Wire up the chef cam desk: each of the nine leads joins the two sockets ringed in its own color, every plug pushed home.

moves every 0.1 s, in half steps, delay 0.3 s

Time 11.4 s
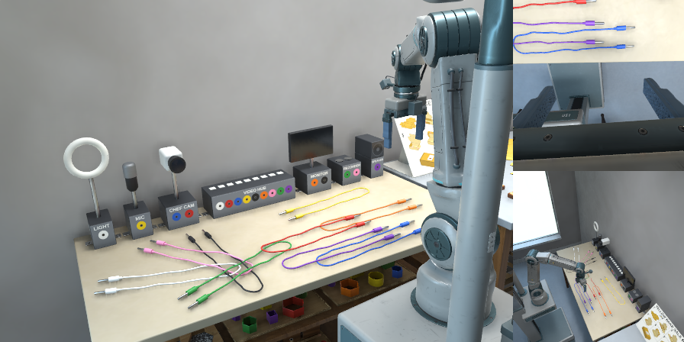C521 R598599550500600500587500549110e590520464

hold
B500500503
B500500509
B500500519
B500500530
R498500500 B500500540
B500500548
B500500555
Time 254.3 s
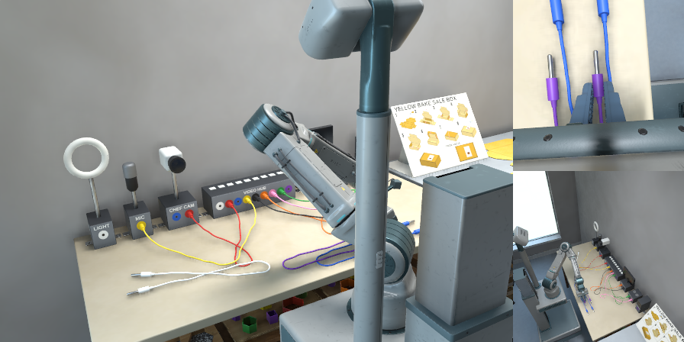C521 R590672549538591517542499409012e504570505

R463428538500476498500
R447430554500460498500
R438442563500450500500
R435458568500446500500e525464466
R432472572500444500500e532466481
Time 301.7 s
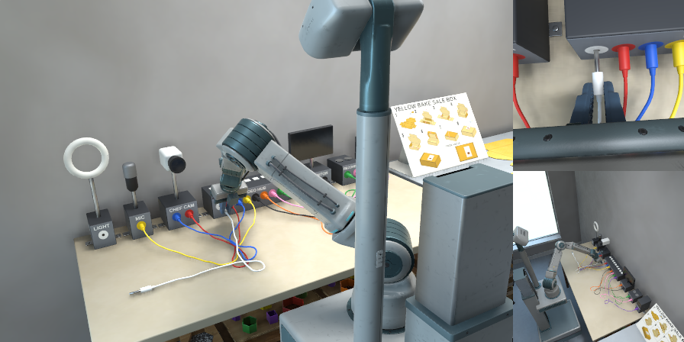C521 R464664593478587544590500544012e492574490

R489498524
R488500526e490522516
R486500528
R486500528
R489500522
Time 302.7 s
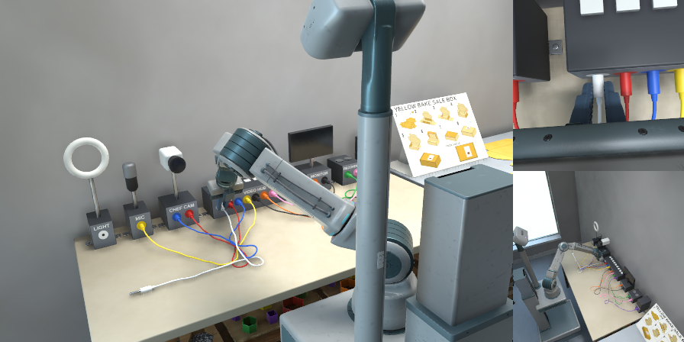C521 R461664600479588542590500544013e490581495

R501500496
hold
hold
R502500498500500498510
hold
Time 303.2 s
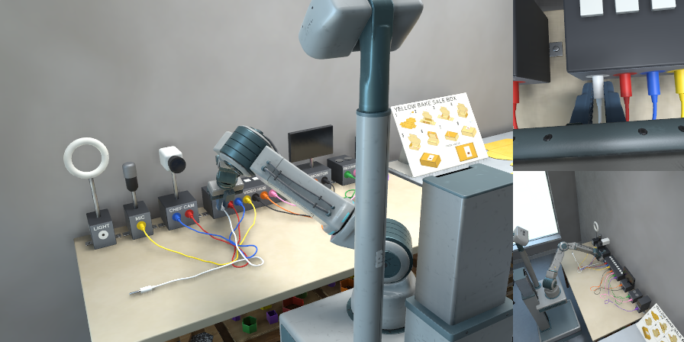C521 R461664600478587544590501544012e491579494

hold
hold
R500498498
R503488493
R506474483
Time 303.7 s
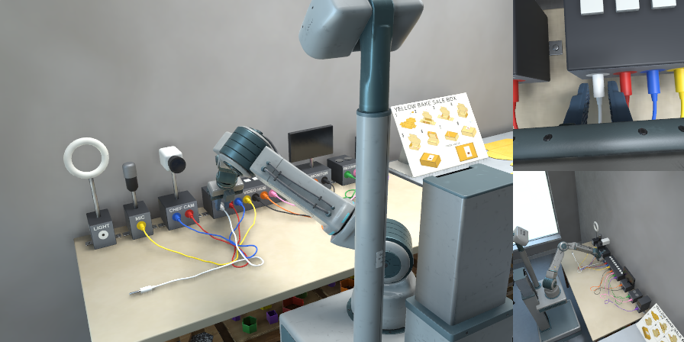C521 R461664600479587544590500544022e490579494

R503458463500496502500
R494450440500490502500
R480452414500474500500e530444439
R467462394498458498500
R457476385498448498500
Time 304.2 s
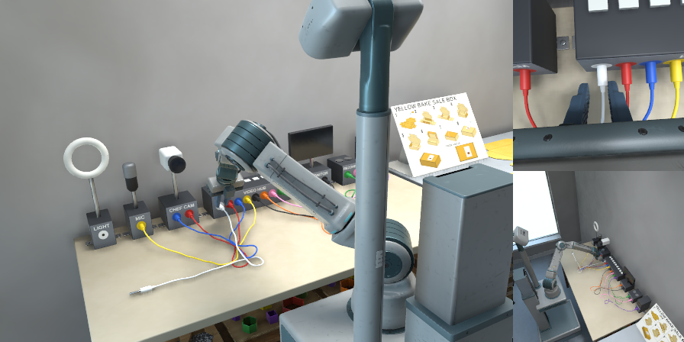C521 R461656592476587544588501547022e494572487

R455486385500442500500
R455494385500440500500
R455496385500440500500e544464484
R455498385500438498500e534474485
R455500385498438498500e529480490
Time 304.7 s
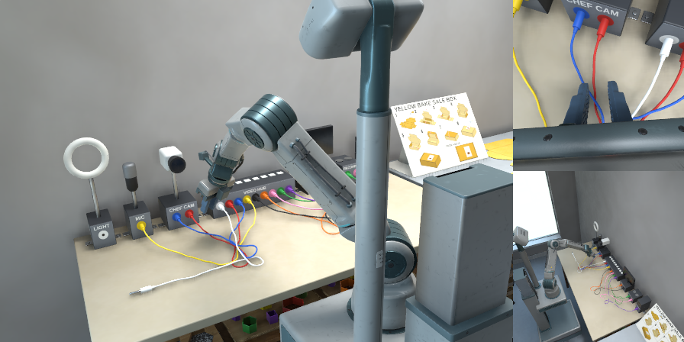C521 R449650560458587526553500585022e507556476

R455500385498440500500e523484491
R455500385500440500500e515490490
R455498385500440500500e507494489
R456498387500440500500
R458498393498446500500
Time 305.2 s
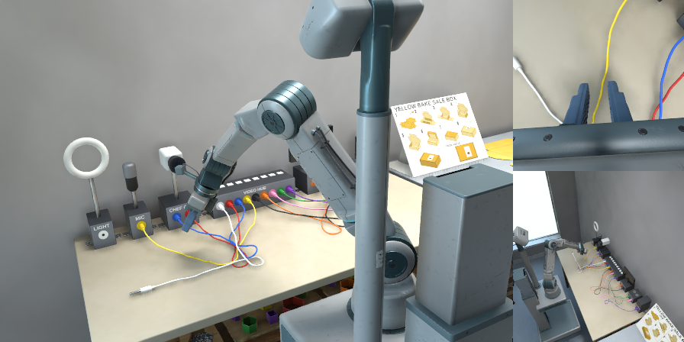C521 R438649529451587500500500600022e515551473

R462502404498456500500
R467512428500472500500
R473522449500484500500
R480524473
R488518490
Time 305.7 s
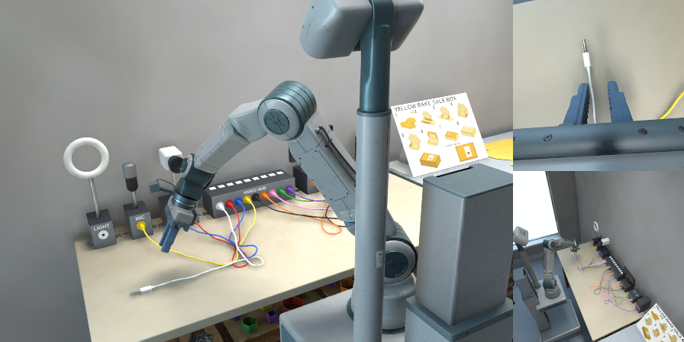C521 R428651505455587482462500592022e513552470

R496510499500500500500
hold
hold
hold
hold
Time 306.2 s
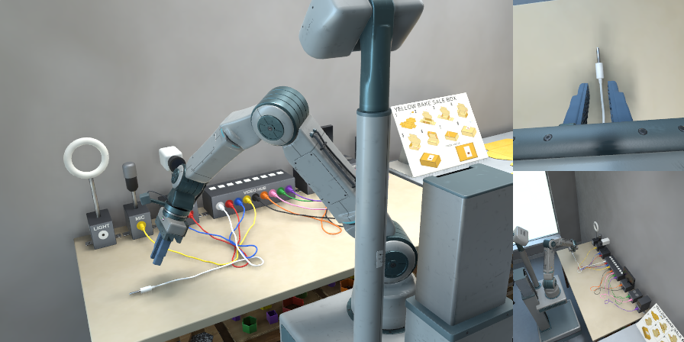C521 R425654502455587480460500592022e510554470

R498506498
R493516497e485510496
R487532496e475518497
R483542492500498500500e470524500
R480552491
R480554491
R483548494502500500500
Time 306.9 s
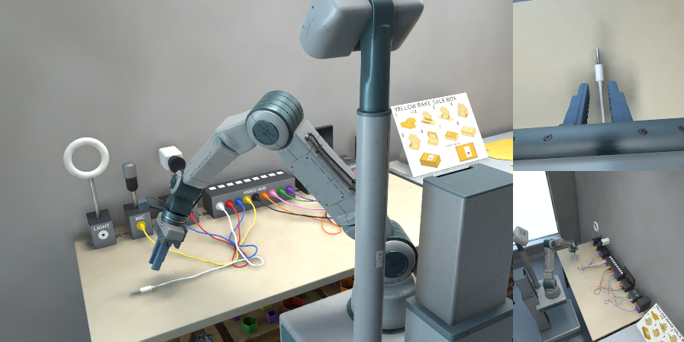C521 R423662501456587480459500591022e506557470

R487538496
R493528497
R496518499
hold
R500502498
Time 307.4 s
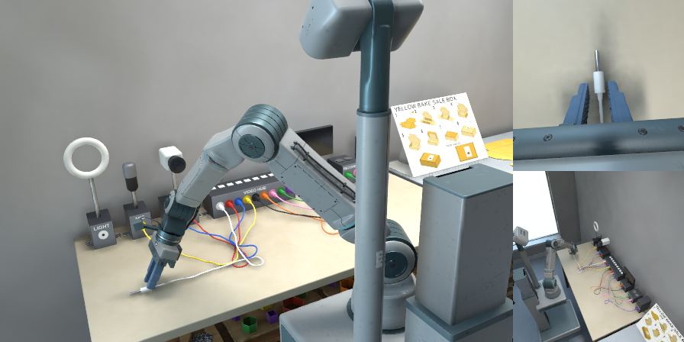C521 R419672500456588481459500591022e499563471

hold
hold
R500500502500500500477
hold
hold
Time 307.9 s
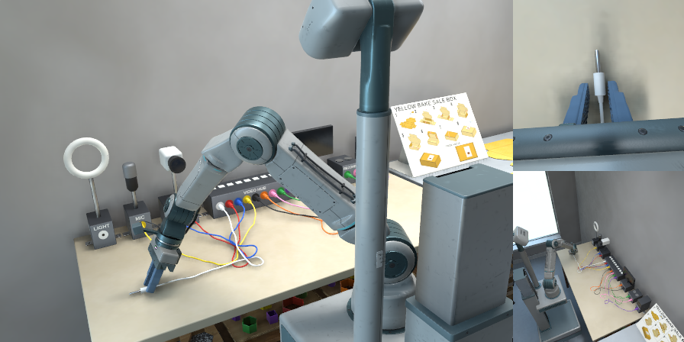C521 R419673499456588481459500591020e498563471

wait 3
R500484500
R500466500500502498500
R493442507496508499500
R484428514492518497500e516484484
R474428528486534498500e506492485
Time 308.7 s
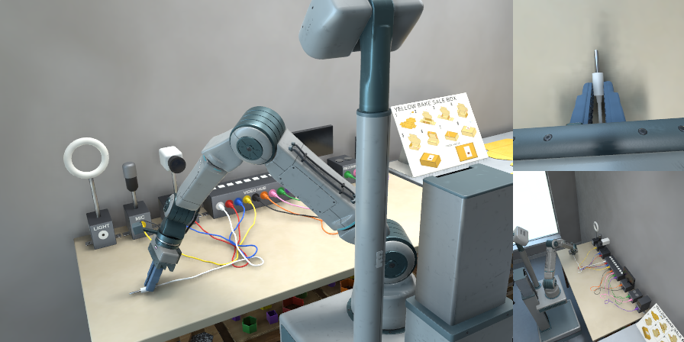C521 R419671500456588481460500591012e500562471

R465438535481548497500
R456452545477556497500
R450464549478558499500
R449476554478558503500
R447486556479556505500
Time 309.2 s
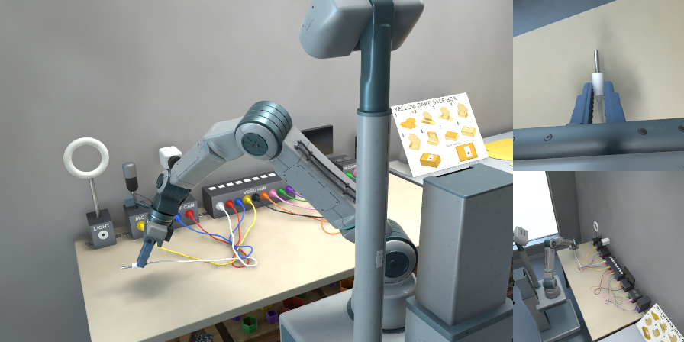C521 R411653507453587484493514599012e500561468

R445494556477556509500e467536511
R443498557479558511500
R445504554482558513500
R447510556482558515500
R449520554482556517500
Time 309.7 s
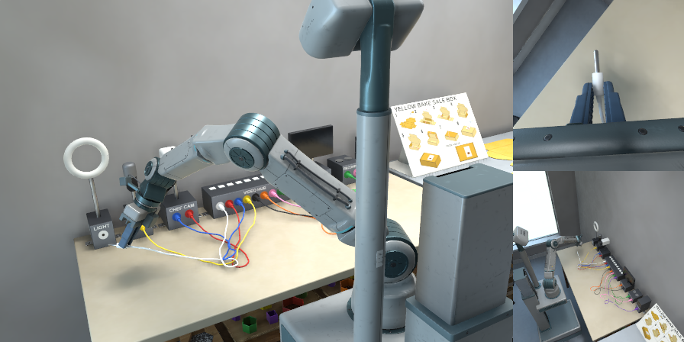C521 R398650520444583493537532587012e492570471

R451528551484556516500
R456534549488552516500e465552495
R460536546492546515500
R468538545496532513500
R476534544497518508500
